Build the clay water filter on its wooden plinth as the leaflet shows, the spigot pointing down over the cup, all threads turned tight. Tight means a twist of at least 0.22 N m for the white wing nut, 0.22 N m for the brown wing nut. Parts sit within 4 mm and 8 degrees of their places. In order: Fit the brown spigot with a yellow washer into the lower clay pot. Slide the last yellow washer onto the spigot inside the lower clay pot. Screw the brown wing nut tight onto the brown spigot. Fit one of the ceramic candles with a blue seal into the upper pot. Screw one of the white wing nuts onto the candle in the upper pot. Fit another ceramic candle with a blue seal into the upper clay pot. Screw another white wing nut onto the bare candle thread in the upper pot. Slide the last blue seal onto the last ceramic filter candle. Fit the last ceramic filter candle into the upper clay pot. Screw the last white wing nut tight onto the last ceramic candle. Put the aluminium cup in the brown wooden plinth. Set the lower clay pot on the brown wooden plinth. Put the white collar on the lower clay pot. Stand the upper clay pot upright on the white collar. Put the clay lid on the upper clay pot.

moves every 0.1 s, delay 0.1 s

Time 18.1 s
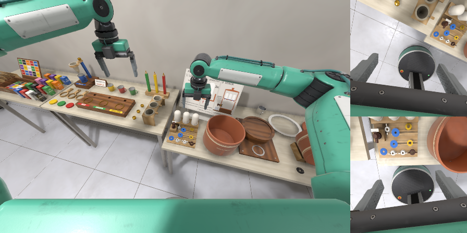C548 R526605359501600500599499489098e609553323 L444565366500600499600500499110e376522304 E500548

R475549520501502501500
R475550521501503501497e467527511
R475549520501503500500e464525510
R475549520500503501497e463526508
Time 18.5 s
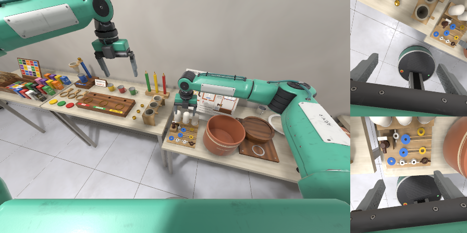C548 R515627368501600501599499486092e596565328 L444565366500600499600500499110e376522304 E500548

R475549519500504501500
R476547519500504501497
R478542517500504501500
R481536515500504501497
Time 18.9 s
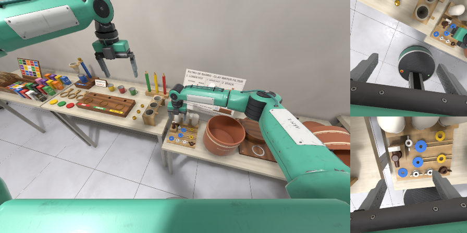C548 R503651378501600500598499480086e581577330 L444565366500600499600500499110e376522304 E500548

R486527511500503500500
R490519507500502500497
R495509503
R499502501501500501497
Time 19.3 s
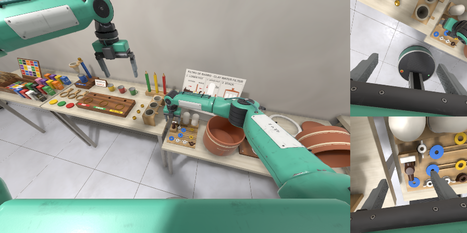C548 R496664384501600499597499476080e568585330 L444565366500600499600500499110e376522304 E500548

hold
R501498499500500500497
hold
R501499499500500500497
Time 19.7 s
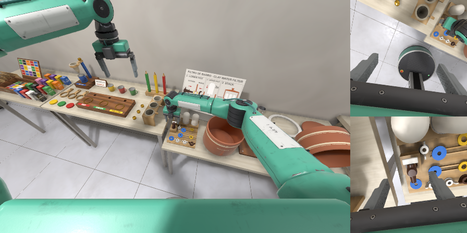C548 R496665384500600500597500475074e568585330 L444565366500600499600500499110e376522304 E500548

hold
R501499498500500500497
R501499498 L502498498
R501499498500500500497 L503498497
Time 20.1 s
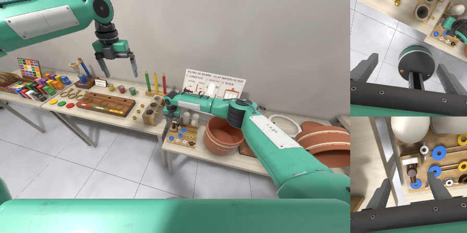C548 R496665384500600499597499475068e568585330 L444565366500600499600500499110e376522304 E500548

hold
R501499499500500500497 L502498498
hold
R501499499500500501497
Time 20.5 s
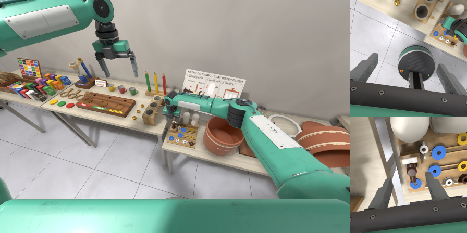C548 R496665384501600499597499475062e568585330 L444565366500600499600500499110e376522304 E500548

hold
R501498499500500500497
R501498499
R501499499501500500497e498497501
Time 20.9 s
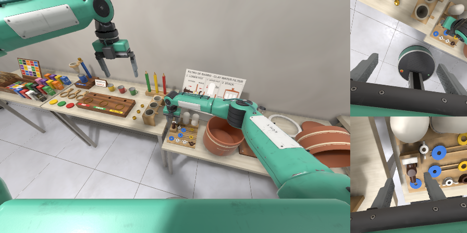C548 R496665384500600499597500475056e568585330 L444565366500600499600500499110e376522304 E500548

hold
R501499499500500500497
hold
R501499499500500500497
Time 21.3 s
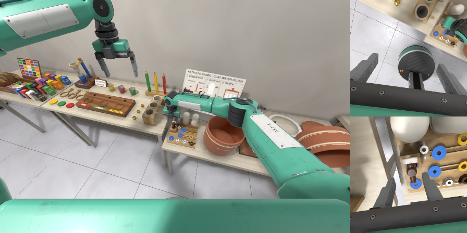C548 R496665384500600500597500475050e568584330 L444565366500600499600500499110e376522304 E500548

hold
R501499499500500500495
R504506500
R508515501501500501500
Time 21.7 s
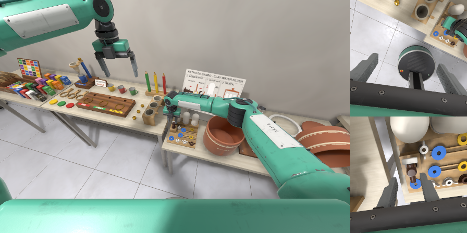C548 R496665384500600500597500475042e568584330 L444565366500600499600500499110e376522304 E500548

R508522501
R505524500
R501522499
R500518499
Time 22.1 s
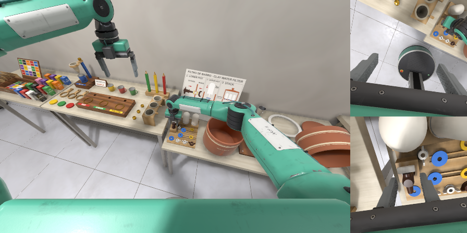C548 R498674385500600500597500475042e567589329 L444565366500600499600500499110e376522304 E500548

R501509499
R502503499
hold
R501499499500500500460
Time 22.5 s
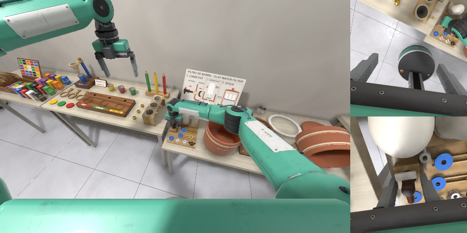C548 R498679385500600500597500475042e566592328 L444565366500600499600500499110e376522304 E500548

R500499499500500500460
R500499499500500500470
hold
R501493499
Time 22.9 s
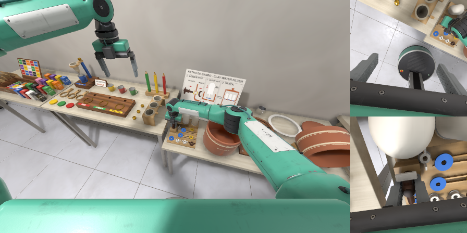C548 R498679385500600500597500475021e565592328 L444565366500600499600500499110e376522304 E500548

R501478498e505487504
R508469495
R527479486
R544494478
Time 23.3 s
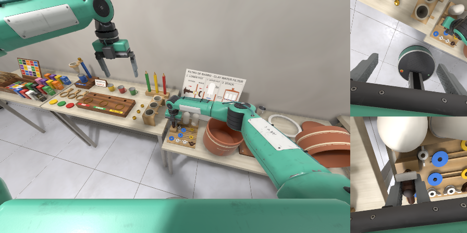C548 R499672384500600501597500476024e570587329 L444565366500600499600500499110e376522304 E500548

R551501475e553497491
R547502476e548495489
R540501479
R533502482
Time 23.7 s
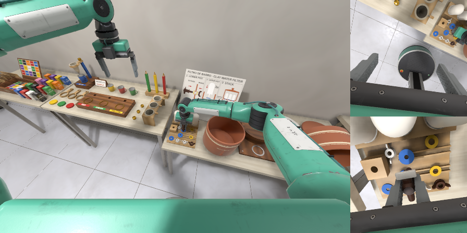C548 R518671375499600501597501475021e591585326 L444565366500600499600500499110e375522304 E500548

R525501486
R518500490
R509500495
R503500498
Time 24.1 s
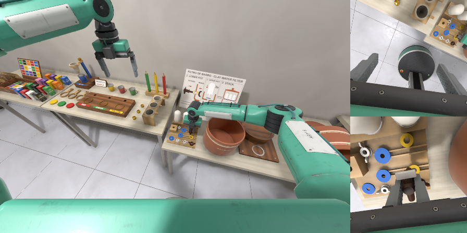C548 R529671369499600500597501475021e603585321 L444565366500600499600500499110e376522304 E500548

hold
hold
hold
hold
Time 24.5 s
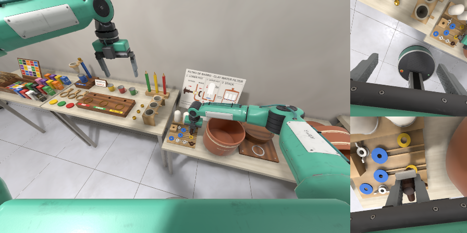C548 R530672369500600500597500475021e604585321 L444565366500600499600500499110e376522304 E500548

R500499500
hold
hold
R500499499
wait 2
R502502495
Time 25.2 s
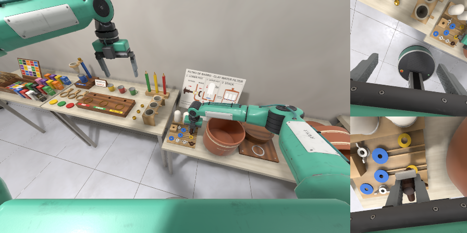C548 R530671369500600500597500475021e604585321 L444565366500600499600500499110e376522304 E500548

R503507490
R503510490
R501509495
R501508498
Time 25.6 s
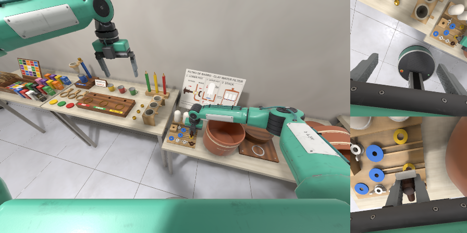C548 R530675366500600500597500475021e605586320 L444565366500600499600500499110e376522304 E500548

R500506499
R500506499501500499500
R500508499
R501508499500500500500
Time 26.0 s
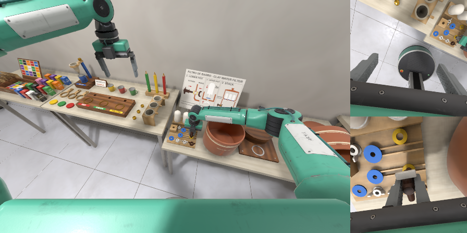C548 R530677366501600501597500475021e604588320 L444565366500600499600500499110e376522305 E500548

hold
hold
R501502499
R501497499e500497501
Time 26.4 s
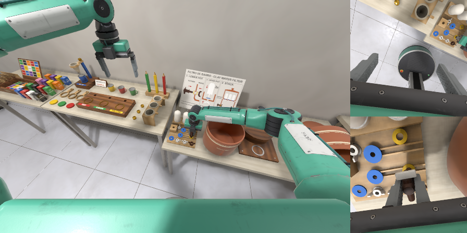C548 R530677367501600500597500475021e604588321 L444565366500600499600500499110e376522305 E500548

R500496499e499496502
hold
R499498498
R500500498
